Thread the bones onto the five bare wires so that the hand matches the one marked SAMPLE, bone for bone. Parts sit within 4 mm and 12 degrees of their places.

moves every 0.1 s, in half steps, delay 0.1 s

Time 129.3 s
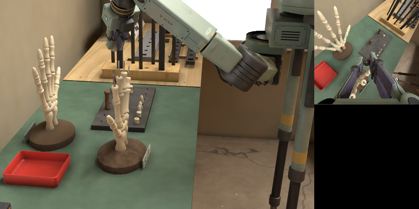C523 R470592565479580557585487551016e556597524

R488478397503496500500
R491482395502494499500
R498492403502496499500
R502504412502496499500e485470520
R509512430e500472513
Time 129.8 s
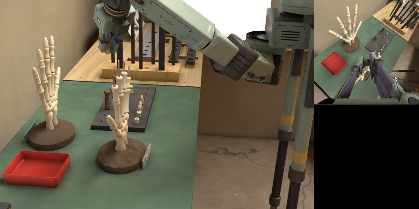C523 R468586538477577559583484553016e550591529

R513514449e509478505
R509510473e508490501
hold
hold
hold
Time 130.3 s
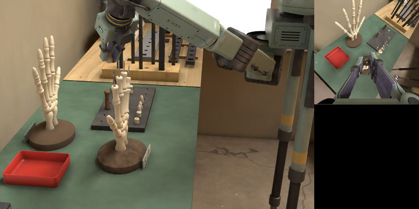C523 R470588527477577559583483554016e551587530

hold
hold
R504506492e502494499
R509510483502502499500e505488503
R512512480
R510512487
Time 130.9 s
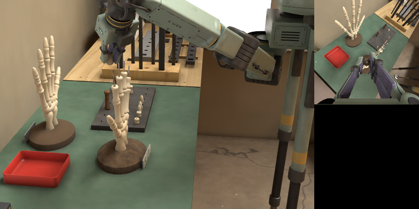C523 R471590525478577559583483553015e552586531

R506514495
R503514500
R501516504
R501518504
R501528507
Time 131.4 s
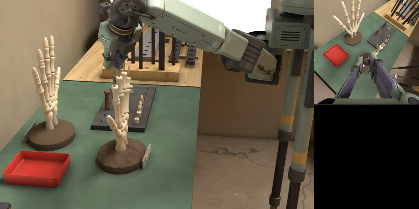C523 R472593524478577560583483553015e555587528

R500538510
R503544510500500500500
R503540510
R502528506
R500514503
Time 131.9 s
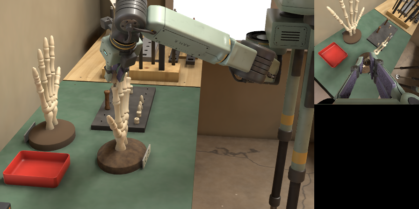C523 R473603526478577559583483553015e561593523

hold
hold
hold
R501500502500500500510
R501500502500500500507
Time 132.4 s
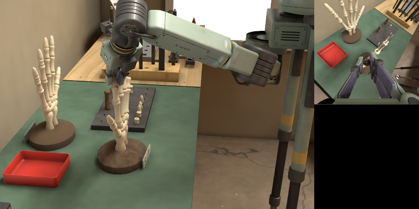C523 R473605527478577560583483553016e562594523

hold
hold
R499490496
R501474492
R500452490
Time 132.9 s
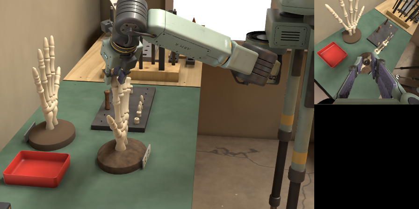C523 R473603526478577560583483553023e562594523

R497434487
R496426511497500500500
R498438555497502500500
R500454591497504500505
R503472604497506502500e527498489
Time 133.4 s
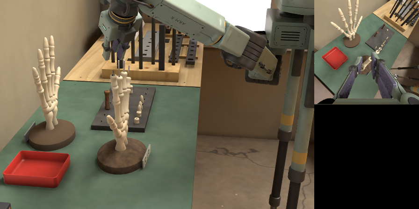C523 R472587532478578559583483553023e556585529

R504484612497508502500
R502492610497508502500
R502498613497510502500
R505502613497510502500e492514496
R505508613498510501500e483516498
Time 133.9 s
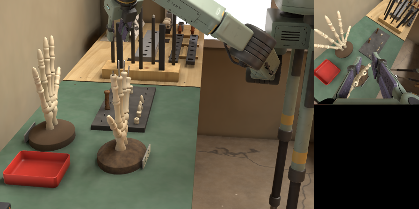C523 R473584558481580557587487548028e561584528

R502512610498510501500e484506502
R504516612497510502500
R504520612495510504500
R504524612496510501500e464510513
R502528610496510501500e453520514
